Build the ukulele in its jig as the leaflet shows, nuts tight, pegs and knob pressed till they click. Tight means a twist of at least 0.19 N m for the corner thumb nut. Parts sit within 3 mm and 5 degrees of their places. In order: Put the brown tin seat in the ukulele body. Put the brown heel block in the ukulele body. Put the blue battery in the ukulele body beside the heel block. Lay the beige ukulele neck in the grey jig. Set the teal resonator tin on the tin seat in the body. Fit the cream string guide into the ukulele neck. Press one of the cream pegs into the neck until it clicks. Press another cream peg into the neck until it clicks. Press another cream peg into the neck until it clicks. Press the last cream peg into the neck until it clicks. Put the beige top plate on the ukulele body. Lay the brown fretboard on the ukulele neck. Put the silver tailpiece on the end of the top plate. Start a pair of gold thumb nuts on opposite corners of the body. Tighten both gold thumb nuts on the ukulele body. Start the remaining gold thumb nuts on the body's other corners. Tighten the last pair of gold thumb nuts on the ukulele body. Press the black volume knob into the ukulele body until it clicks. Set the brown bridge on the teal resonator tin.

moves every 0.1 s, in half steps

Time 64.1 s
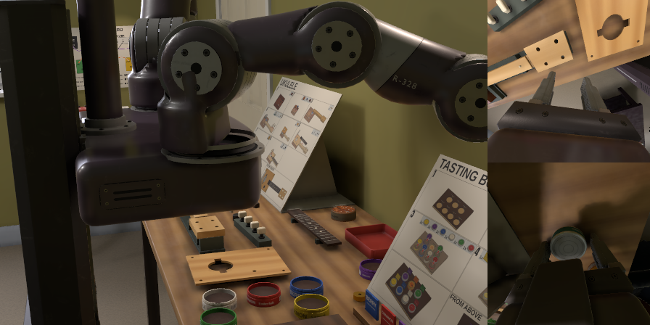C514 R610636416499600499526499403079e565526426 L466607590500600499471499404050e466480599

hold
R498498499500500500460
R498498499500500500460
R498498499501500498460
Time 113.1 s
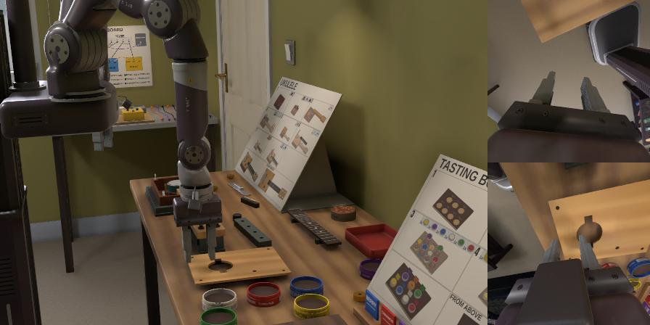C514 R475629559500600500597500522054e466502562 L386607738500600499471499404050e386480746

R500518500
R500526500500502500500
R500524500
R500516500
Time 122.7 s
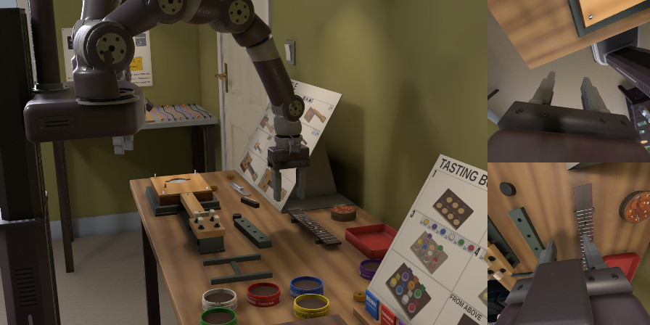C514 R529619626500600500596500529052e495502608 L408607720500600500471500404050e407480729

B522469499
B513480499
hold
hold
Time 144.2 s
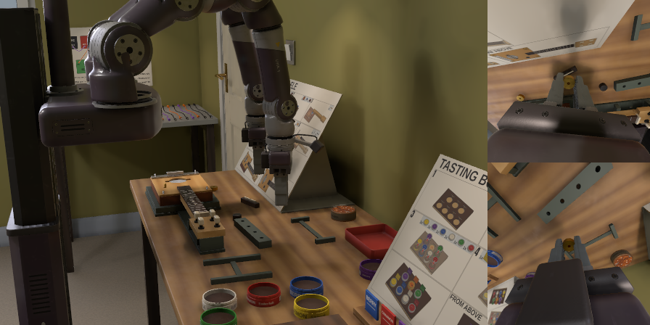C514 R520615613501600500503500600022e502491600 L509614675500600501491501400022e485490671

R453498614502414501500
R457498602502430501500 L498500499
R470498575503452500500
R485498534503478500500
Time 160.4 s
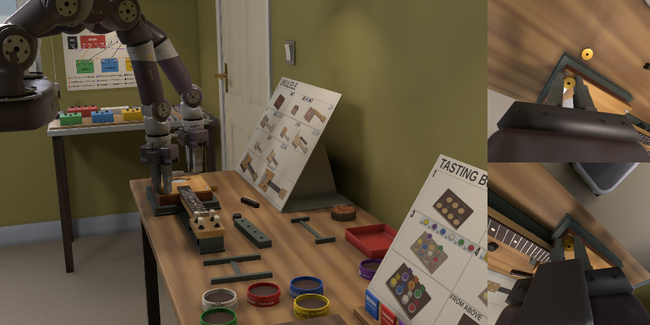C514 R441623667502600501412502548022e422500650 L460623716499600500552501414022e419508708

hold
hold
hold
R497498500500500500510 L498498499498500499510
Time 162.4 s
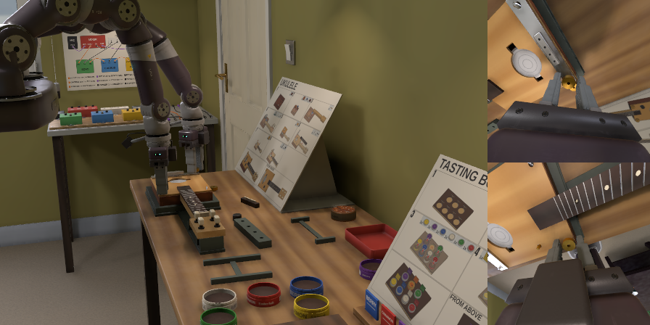C514 R441623667502600501517501401031e422500650 L460623716499600500535500594031e419508708

R498498499498386499500 L497496500500386500500
R498500499497386498500 L498496499500386500500
R498500499497386498500 L498498499500386500500
R498498499498388499500 L497498498500388500500
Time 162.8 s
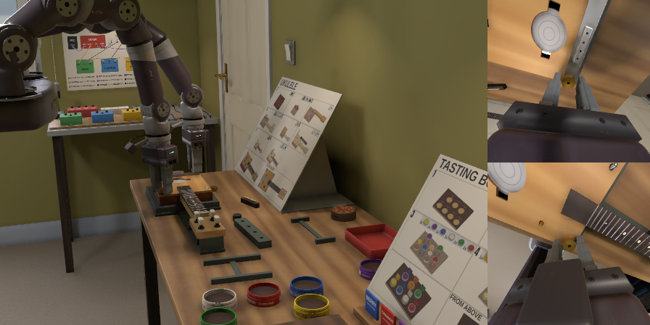C514 R441623667502600501585499448031e422500650 L460622717499600500453500588031e418508708

R498498499498388499500 L498498499500388500500
R498498499497388498500 L498498499500386500500
R498498499497386498500 L498498499500386500500
R498498499497388498500 L498498499500388500500
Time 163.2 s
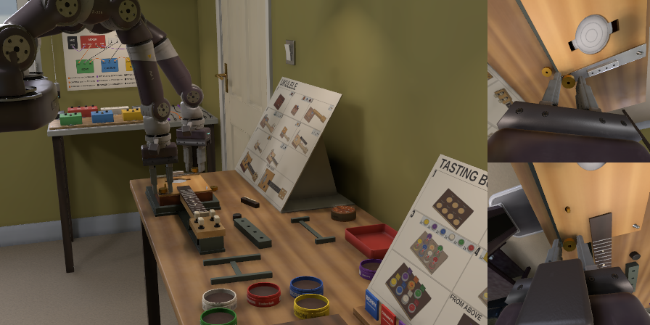C514 R441623667502600501596497529031e422499650 L460622717499600500403499523031e418508708

R498498499498388499500 L498498499500388500500
R498498499498388499500 L497498498500388500500
R500498497497386498500 L500498497500386500500
R498498499497386498500 L500498497500386500500
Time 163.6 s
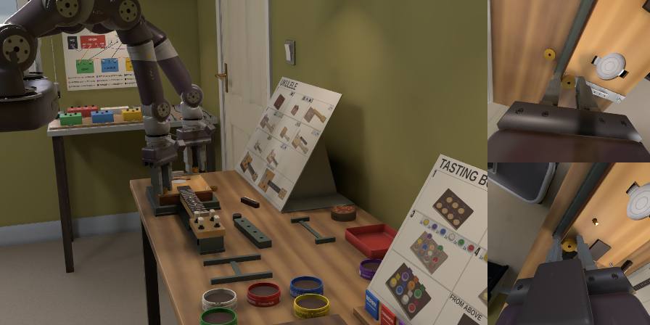C514 R441623667502600501542498591031e422499650 L460623716499600499418499443031e418509708

R498498499498386499500 L498498499500386500500
R498498499498412499500 L498498499501412498500
R498498499498456499500 L498498499501456498500
R498498499500488500500
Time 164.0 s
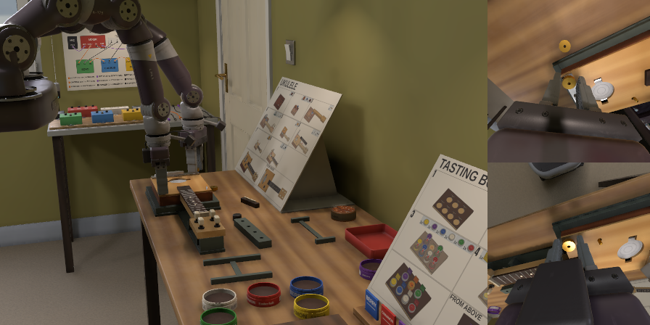C514 R441623667502600501482500598031e422499651 L460623716500600500466500406031e418508708

L497498498500500500500
hold
L498498499
R498498499500502500469 L498498499500500500469
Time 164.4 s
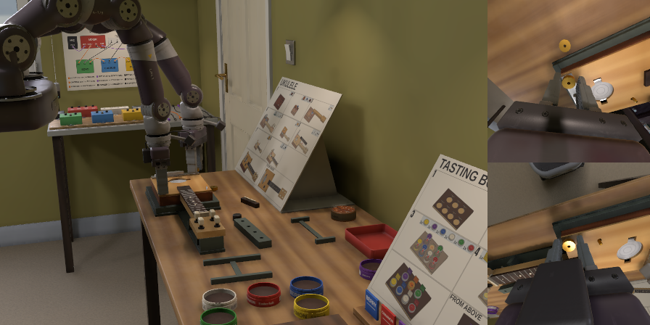C514 R441623667502600501482499598031e423499651 L460623716500600500466500406031e418508708

hold
R498500499
hold
R498498499500524500500 L498498499500526500500
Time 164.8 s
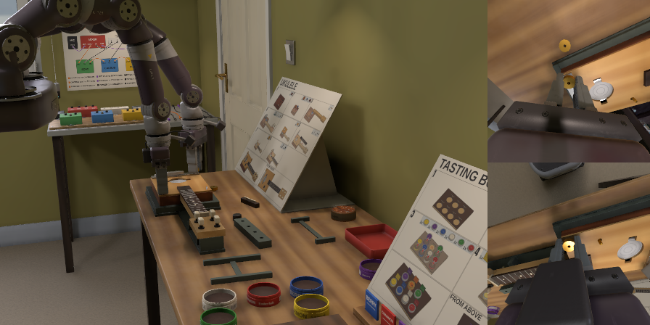C514 R441623667502600501484499599022e423499651 L460623716500600499464499407022e418508708

R498500499503570500500 L498498499500570500500
R498500499503602500500 L498498499500602500500
R498498499504612501500 L498498499500612500500
R498498499504614501500 L498498499501614498500
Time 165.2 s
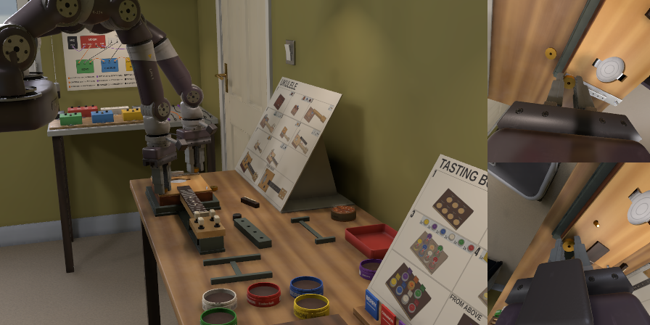C514 R441623667502600501554498584022e422499651 L460623716499600499411499455022e418509708

R497500498504614501500 L498498499501614498500
R497498498504614501500 L498498499501614498500
R497498498503614502500 L498498499500614500500
R497498498503614502500e500502497 L498498499500614500500e506498502
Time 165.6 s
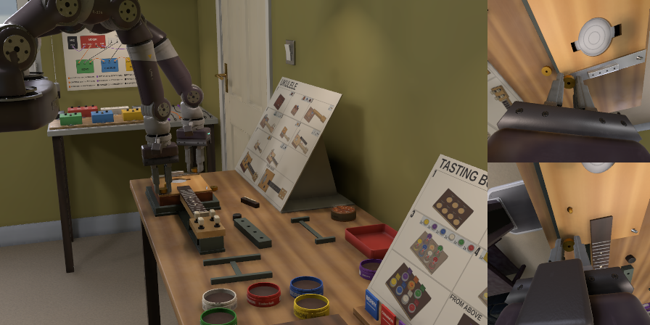C514 R441623667502600501599498515022e422500650 L460623716499600500407499537022e418509708

R497500498503614502500 L498498499501614498500
R497500498503614502500 L498498499501614498500
R495498496502614501500 L498498499500614500500
R495498496502616501500 L498498499500614500500
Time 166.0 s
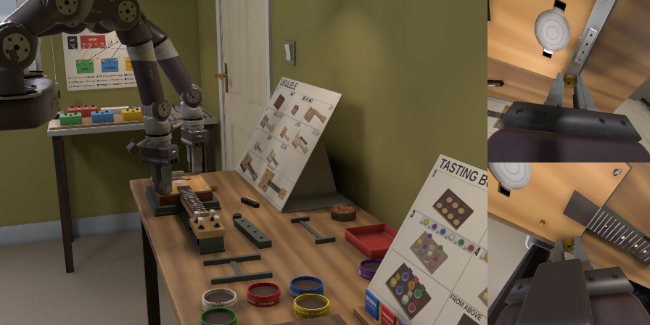C514 R441623667503600501577498436022e422500650 L460623716499600500466500594022e419508708

R495500496503614502500 L498498499500614500500
R495500496503614502500 L498498499500614500500
R494498498503614502500 L498498499500614500500
R494498498503614502500 L497498500500614500500
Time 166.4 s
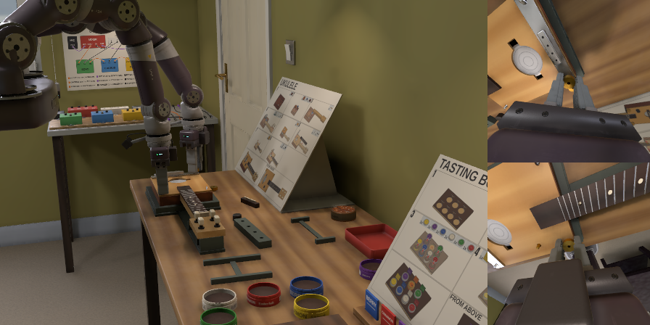C514 R441623667503600500503500400022e422500650 L460623716499600500548500588022e419508708

R494498498503614502500 L497498500500614500500
R496498499504616501500 L497498500500614500500
R496498499504612501500 L498498499500612500500
R496498499504612501500 L498498499500614500500
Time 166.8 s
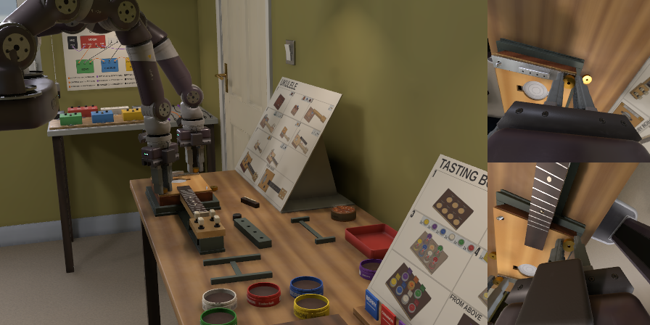C514 R441623667502600500427502431022e422500650 L460623716499600500597501523022e419508708

R496498499504614501500 L498498499500614500500
R496498499504616501500 L497498500500614500500
R496498499504614501500 L497498500500614500500
R496498499504612501500 L497498500500612500500
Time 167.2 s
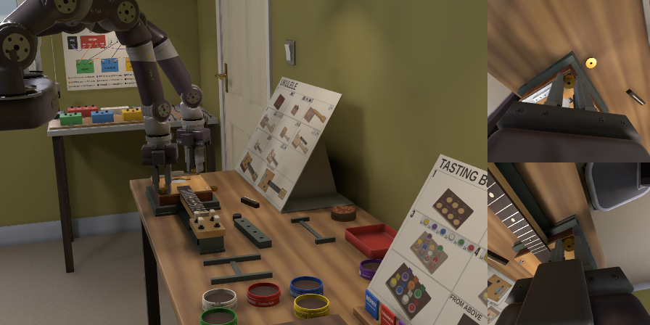C514 R441623667502600501400502509022e422500649 L460623716499600500581501442022e419508708

R496498499504614501500 L499498502500614500500
R496498499502590501500 L500498500500590500500
R496498499502544501500 L498498499500542500500
L498498499500512500500
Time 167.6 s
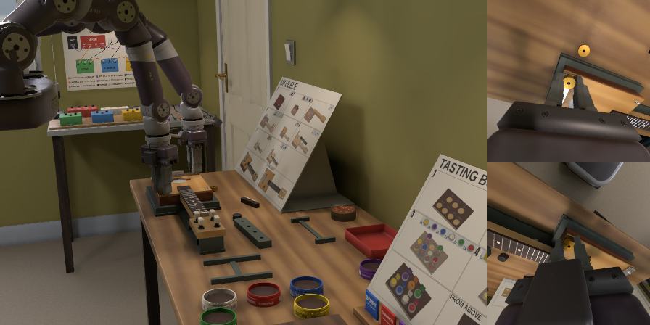C514 R441623667503600501418501557022e421500649 L460623716499600500543500410022e419508708

hold
hold
R497498500500498500510 L498498499500500500510
R497498500500498500509 L498498499500500500509
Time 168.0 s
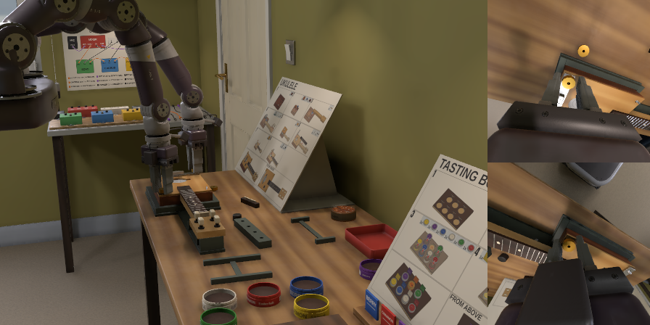C514 R441623667503600501418501557032e421500649 L460623716499600500542500409032e419508708

L497498500
R498498499
R498498499500476500500 L498498499500474500500
R498498499498430499500 L498498499500428500500
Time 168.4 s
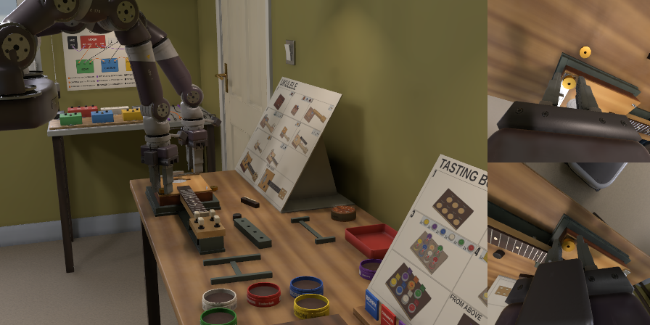C514 R441623667502600501411502545031e421500649 L460623717499600500554500416031e419508708

R498498499498398499500 L497498498500396500500
R498500499498386499500 L497498498500388500500
R500500497498386499500 L498498499500386500500
R500498497497384498500 L498498499500384500500
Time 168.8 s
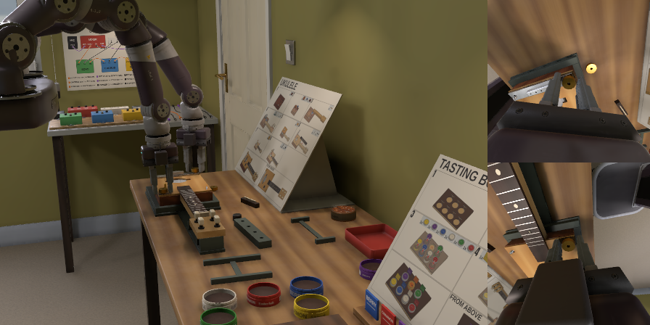C514 R441623667502600502407503464031e422500649 L460623717499600500599501484031e419508708

R498498499497386498500 L498498499500386500500
R497498500498386499500 L500498497500388500500
R498498499497388500500 L500498497500388500500
R500498497497386498500 L498498499500386500500
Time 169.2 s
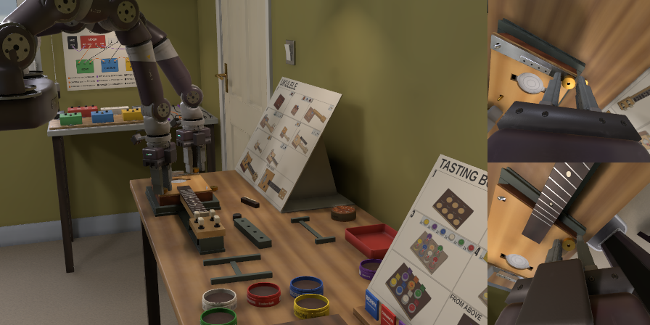C514 R441623667502600501465502407031e422500649 L460623716499600500578501563031e419508708

R498498499497388498500 L498498499500388500500
R497498498498386499500 L498496499500384500500
R497500498498386499500 L498496499500386500500
R498500499497384498500 L498498499500386500500
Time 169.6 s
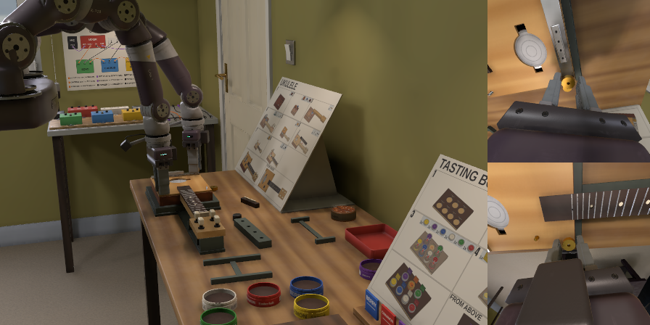C514 R441624667502600502547500412031e422500649 L460623716500600500504500600031e419508708

R500498500497388498500 L498498499500388500500
R500496500498388499500 L498498499500386500500
R498498499498386499500 L498498499500386500500
R498498499497386498500 L498498499500386500500
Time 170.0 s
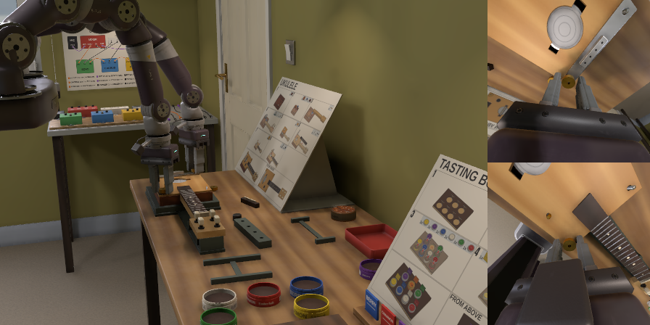C514 R441623667502600502597498476031e422500650 L460623717499600500428499569031e419508708

R498498499497386498500 L497498498500386500500
R498498499497386498500 L497498498500388500500
R500500497497386498500 L498498499500386500500
R498498499498386499500 L498498499500386500500
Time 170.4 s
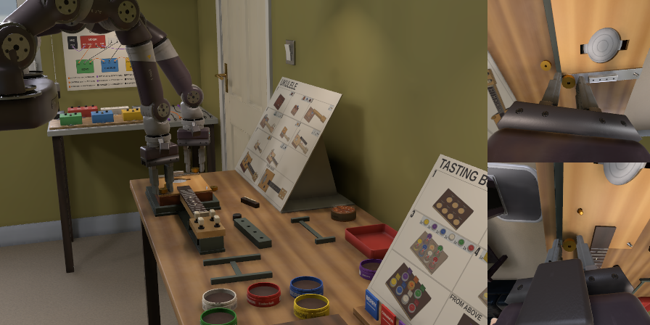C514 R441624667502600501582497557031e422500650 L460623717499600500400499492031e419509708

R498498499498388499500 L498498499500388500500
R498498499497386498500 L498498499501386498500
R497498498497386498500 L498498499501386498500
R497498498498386499500 L497498498500386500500
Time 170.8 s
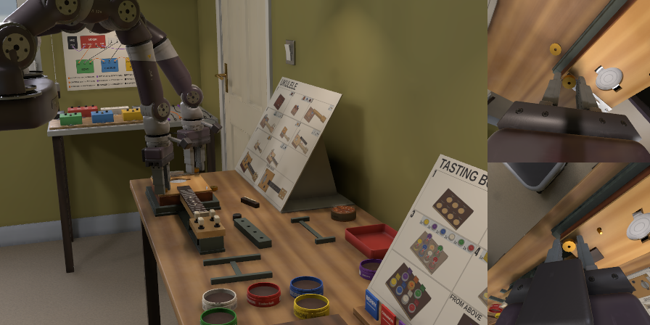C514 R441623667502600501511499599031e422500650 L460623717499600500440499420031e419509708

R500500497498410499500 L498498499500410500500
R500500497498458499500 L500498497500458500500
R498498499500490500500
L498498499500500500500
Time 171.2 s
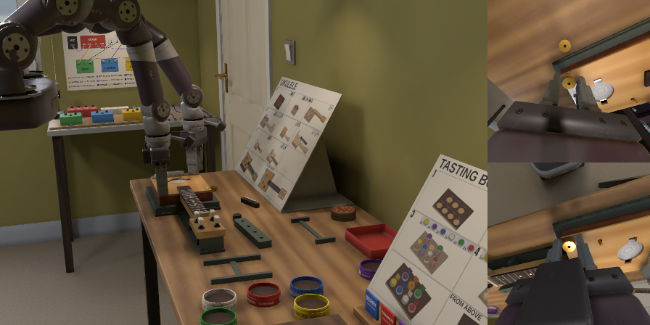C514 R441623667502600501482499598031e422500650 L460623716499600500466499406031e419509708

hold
hold
R498498499500500500469 L497498498501500498469
hold
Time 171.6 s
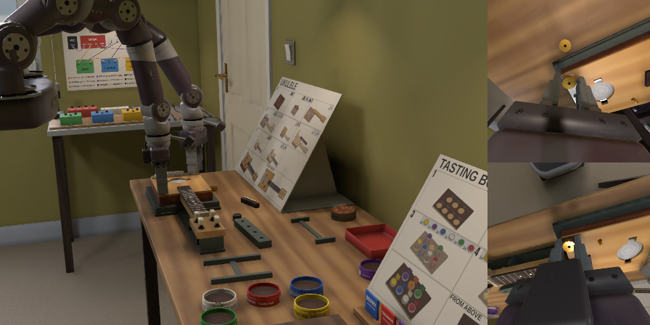C514 R441623667502600501482499598022e422500650 L459623716500600500466500406022e418509708

L498496499500500500500
hold
R498498499500526500500 L498496499500526500500
R498498499502570501500 L498496499500570500500
